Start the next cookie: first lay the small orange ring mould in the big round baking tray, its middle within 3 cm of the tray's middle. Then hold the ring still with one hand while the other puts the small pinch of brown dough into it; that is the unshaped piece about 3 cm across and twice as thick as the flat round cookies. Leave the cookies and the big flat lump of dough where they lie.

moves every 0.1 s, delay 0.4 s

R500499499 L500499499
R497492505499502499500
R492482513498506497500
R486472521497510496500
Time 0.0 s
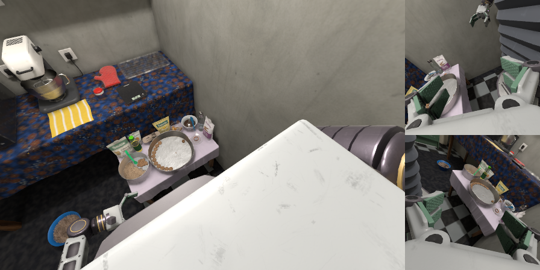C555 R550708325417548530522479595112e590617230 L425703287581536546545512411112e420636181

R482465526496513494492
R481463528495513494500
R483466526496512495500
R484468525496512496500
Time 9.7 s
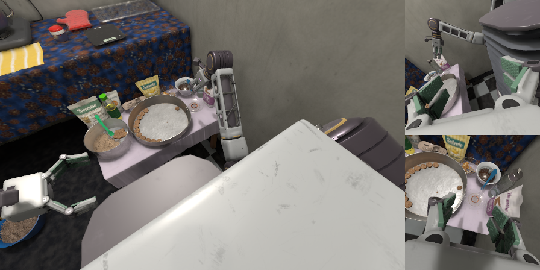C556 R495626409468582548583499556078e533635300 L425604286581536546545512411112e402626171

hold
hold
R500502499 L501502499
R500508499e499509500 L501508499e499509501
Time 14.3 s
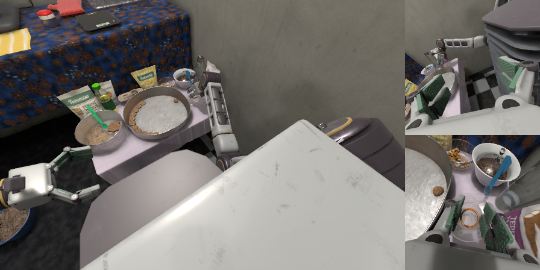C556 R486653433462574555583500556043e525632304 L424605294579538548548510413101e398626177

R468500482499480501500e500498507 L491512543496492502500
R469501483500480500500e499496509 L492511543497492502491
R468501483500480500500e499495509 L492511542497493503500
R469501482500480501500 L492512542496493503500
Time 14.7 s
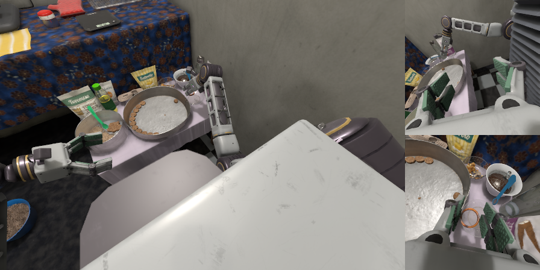C556 R480642424453574548571499570043e526632303 L420611313573544553556506417092e395627192

R469501482500480501500 L492512542496492502500
R469501482500481500500 L492512542496492502492
R469503481500481500500 L492511543497492503500
R469507481500481500500 L492511542497492503500
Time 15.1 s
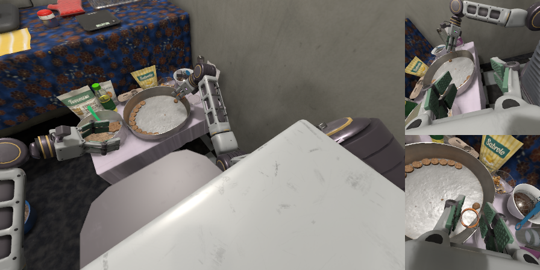C556 R464644416440574530545500589043e525631307 L416618333565550557565504424083e393626210

R469517479499482500500 L492511541496493502500
R471527478500484501500 L492511539496493502495
R476531480500488501500 L494510535497494502500
R483528485500491500500 L495508529498494502500
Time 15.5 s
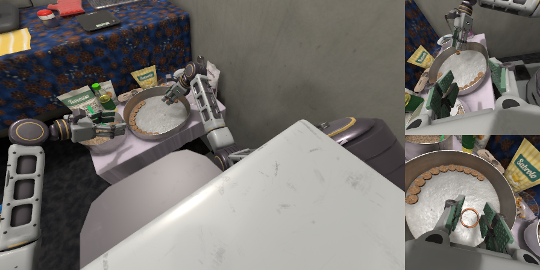C556 R452645409434574514521500598043e523629310 L413623349558555560571502430075e394624221

R490522491500495500500 L496505522498495502500
R496516495 L497503517499496501500
R499507497 L498501509
R500501499
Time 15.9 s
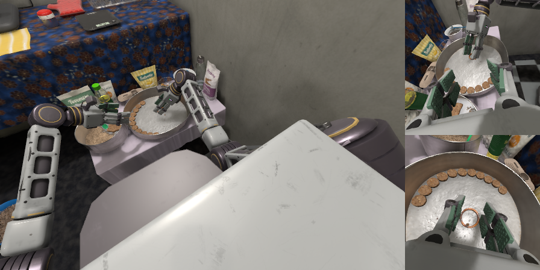C556 R440656400433574498497500600043e521627311 L410628366551560562577500437070e396620235

hold
hold
hold
hold
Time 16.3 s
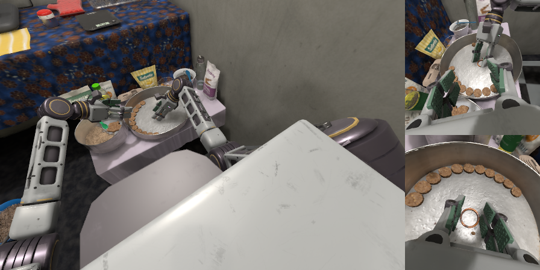C556 R436664398433574495493500600043e520627310 L408630374547562563580500441070e397618241

hold
L500497499
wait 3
R500499499500500500512
hold
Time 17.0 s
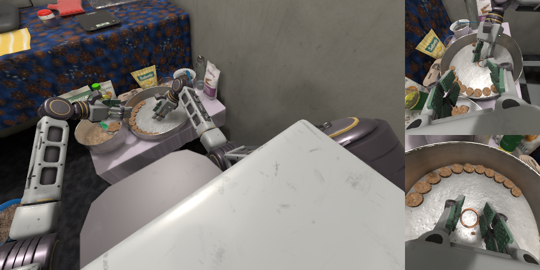C556 R436664398433574495493500600043e520627310 L408630374547561564581500441070e397618240

hold
hold
R502490501500499500500
R504477502501498498500
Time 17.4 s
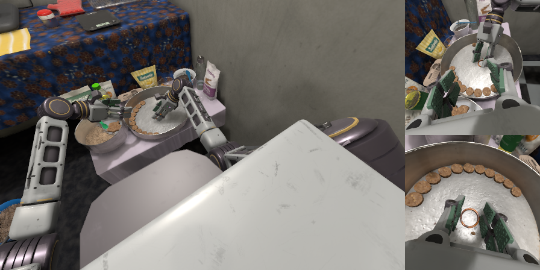C556 R437664398433574495493500600051e520627310 L408630374547561564581500441070e397618240

R507473506502494495500
R508480510502489492500
R510489514502486489495
R510492515503486488500
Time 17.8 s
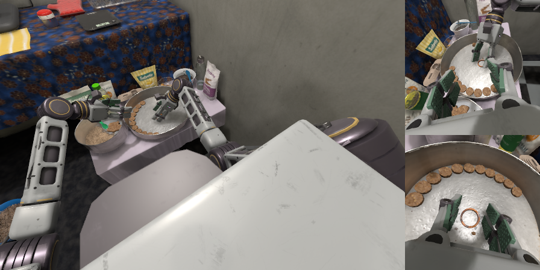C556 R437663398433574494492501600055e520627311 L408630374547561564581500441070e397618240

R510492515504486488500 L504502502
R510493514504485488500 L510508508
R511494515505485489500 L518515515
R511495515506485489500 L524521520
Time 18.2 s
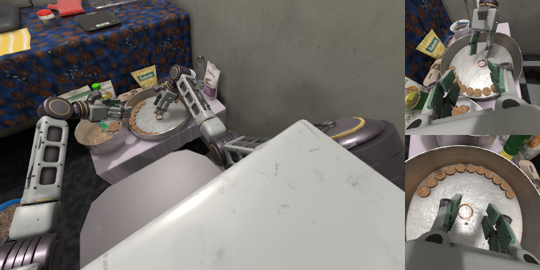C556 R440655402443581488478499598054e520621320 L408630374547561564581500441070e397618240

R510497515507486490500 L527524523
R510497515508486491500 L527525523
R510499515510486492500 L524523521
R509499515512486493500 L522520518
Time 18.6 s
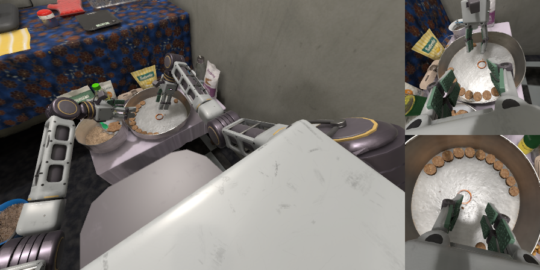C556 R444653409462591483457499590050e518610332 L412634377547561563580500441070e400618243

R509501513512487494500 L518515514
R508500512511489496500 L514511511
R506501510509491497500 L508507507
R504500507507493498500
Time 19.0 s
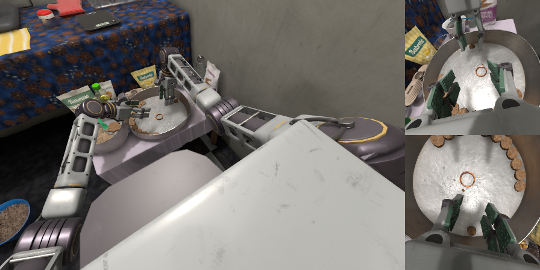C556 R449653416480597489436496577050e517601339 L424647388547562563580500440070e410616253

R503499504505495499500 L501499499
hold
L500498499
hold
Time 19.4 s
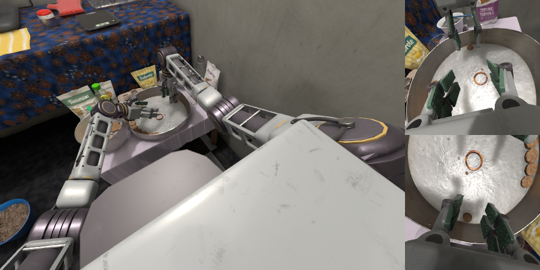C556 R452654421486599500426490566050e518601339 L429651393547562563580500441070e413615256

hold
hold
hold
hold
hold
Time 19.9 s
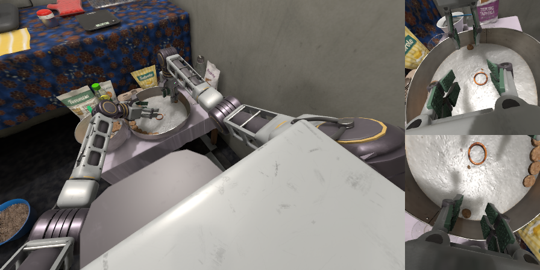C556 R453654423487599503423488562050e520602339 L429652393547562564581500441070e413615256

R502506501500500500493 L496507505500500500494
R503514503500500500488 L493516512500500500488
R504519503 L492520514
R504518503 L494520511
R504514502 L496516506
R503509501 L499511501
R501504500 L500505498
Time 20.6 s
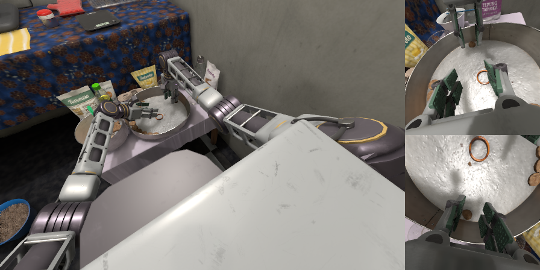C556 R454660424487599503423488562038e519602339 L427658397547562563580500441058e415611261

hold
hold
hold
R501498499500500499482
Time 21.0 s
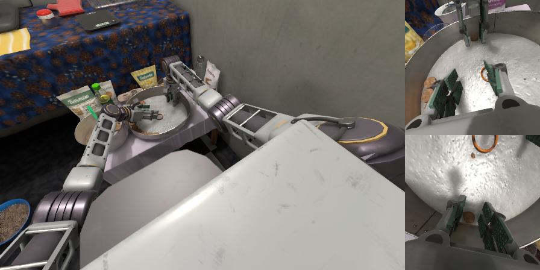C556 R455665425487599503423488562038e519601339 L426663399547561564581500441058e417608265

hold
hold
hold
hold
hold
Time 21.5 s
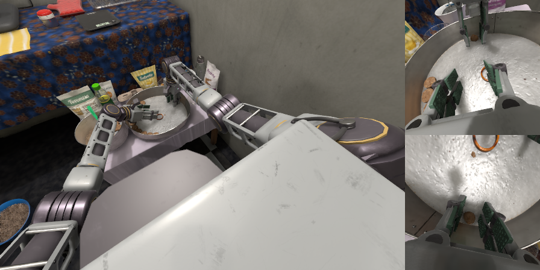C556 R455665425488599503422488562028e518601340 L426663399547561564581500441058e417608265

R497492496
R493482490
R488480481495499501500
R484487472488498503500
R483493469485497504500
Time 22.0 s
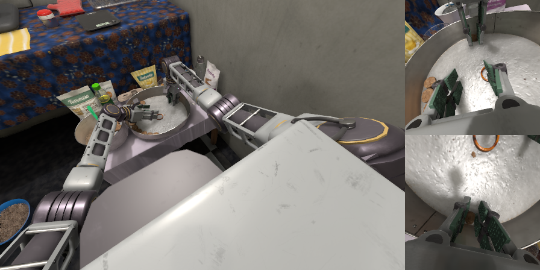C556 R455665425488599503422489562020e518601340 L426663399547561564581500441058e417608265

R485497471486497503500
R488498476488497503500
R491498481490498502500
R495498488493499502500
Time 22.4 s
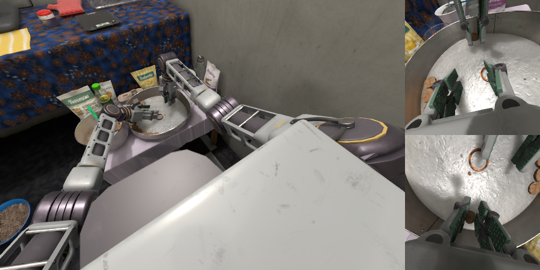C556 R449659416485599492422493562020e515601338 L426663399547561564581500441058e417608265

hold
hold
hold
R499499497496500503500
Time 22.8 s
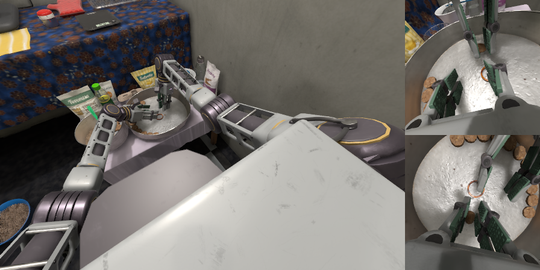C556 R444659408482596477420499560020e512598338 L426663399547561564581500441058e417608265

R498499495491500506500
R497498493490500507500
R496497493491500507500
R495498491492500506500
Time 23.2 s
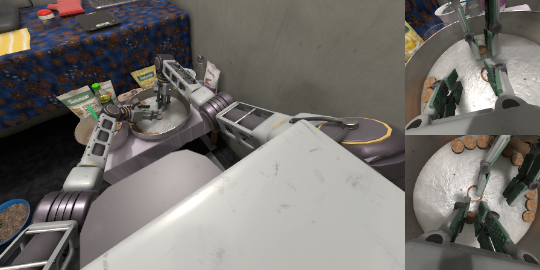C556 R444659407481595474419500559020e512598338 L426663399547561564581500441058e417608265

R492499487495500504500
R490501482
R491502482
R492503484
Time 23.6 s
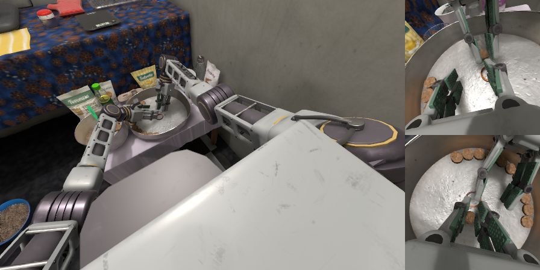C556 R442659405472588461419500559020e509590342 L426663399547561564581500441058e417608265

R494503489
R497503493
R499501496
hold
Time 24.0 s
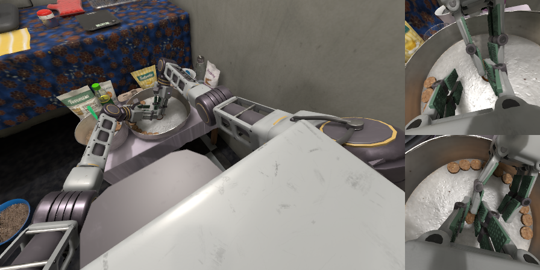C556 R438660399469585457419500559020e509593339 L426663399547561564581500441058e417608265

R501498498
hold
hold
hold
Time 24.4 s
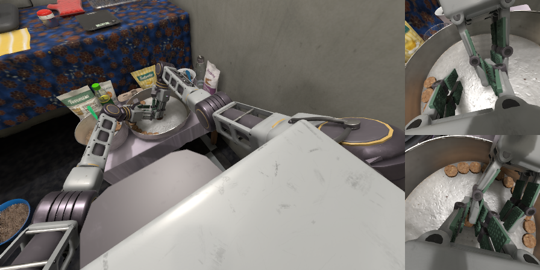C556 R436662397469585457419500559020e508596338 L426663399547561564581500441058e417608265

R501498499500500500514
hold
hold
hold
hold
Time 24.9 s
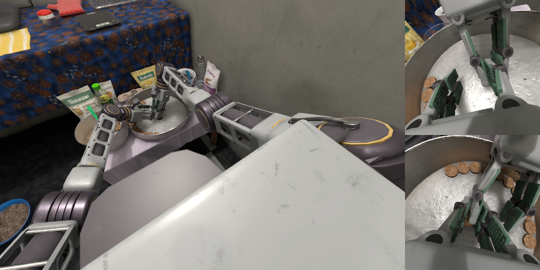C556 R436662397469585457419500559020e508596337 L426663399547561564581500441058e417608265

R503492501
R506482506501500500513
R510470512504500497500
R513462516509500494527
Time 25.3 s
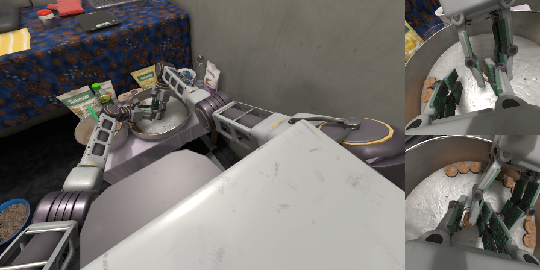C556 R436662397469585457419500559034e508596338 L426663399547561564581500441058e417608265

R514460517512500492500e509500505
R513462516512500491510e507496507
R512467514510500492500e503492507
R509473512509500493500e501492506
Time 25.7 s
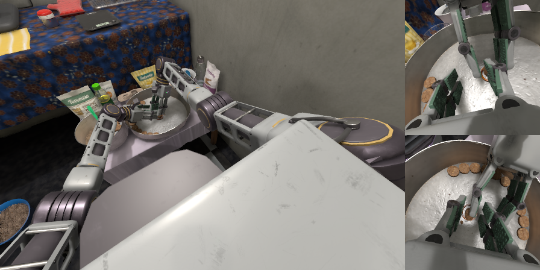C556 R438656400471587459419500559045e510596338 L426663399547561564581500441058e417608265

R506481508506500496500e500492505
hold
hold
hold
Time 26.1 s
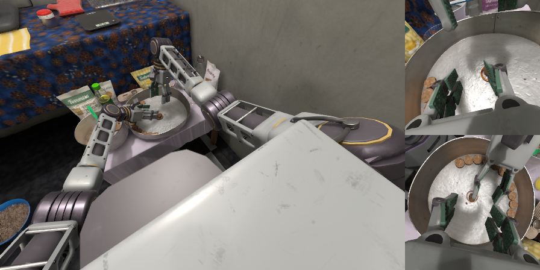C556 R445638408483596477419500559070e514596341 L426663399547561564581500441058e417608265

L500499498
L498489495
L494477491500500500510e487507489
L489466484500500500500
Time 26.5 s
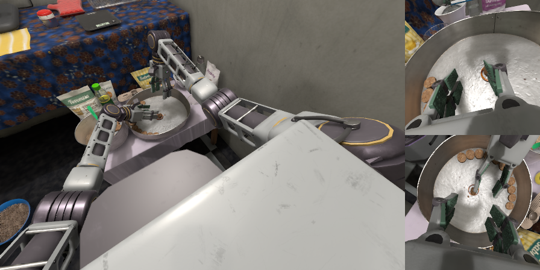C556 R445636409485597480419500559070e514596341 L426663399547561564581500441058e417608265

L484464478500500500514
L482463475
L482463475500500500505
L484467477
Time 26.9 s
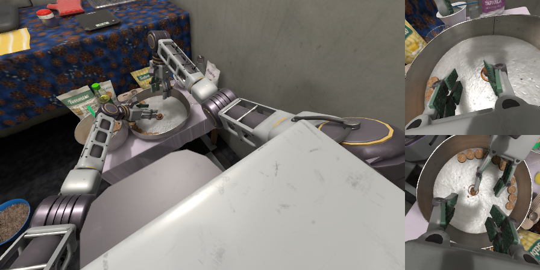C556 R445636409485597480419500559070e514596341 L425659397547562564581500441061e415610262

L486472481
R501498499 L491482488
L497491495
hold
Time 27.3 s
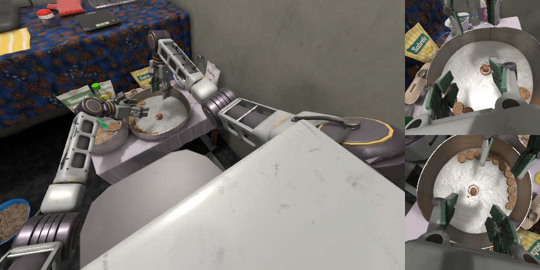C556 R446635409485597480419500559070e514596341 L418644388546562564581500442080e406615251

hold
hold
hold
R500498499
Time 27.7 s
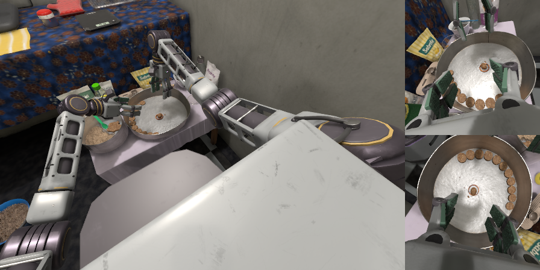C556 R446635409485597480419500559070e514596341 L414636383546562564581500441080e402616248

hold
hold
hold
hold
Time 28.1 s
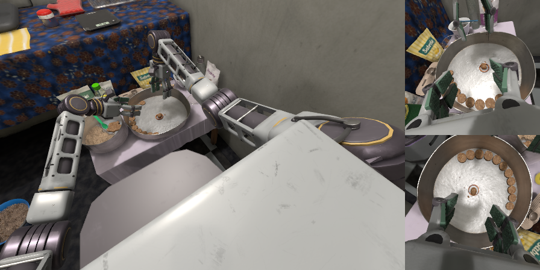C556 R446635409485597480419500559070e514596341 L414636383546562564581500441080e402616248

hold
hold
hold
hold
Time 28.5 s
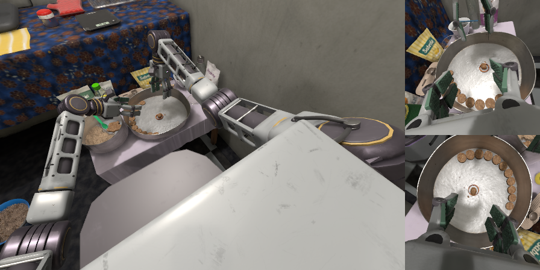C556 R446635409485597480419500559070e514596341 L414636383546562564581500441080e402616248

done
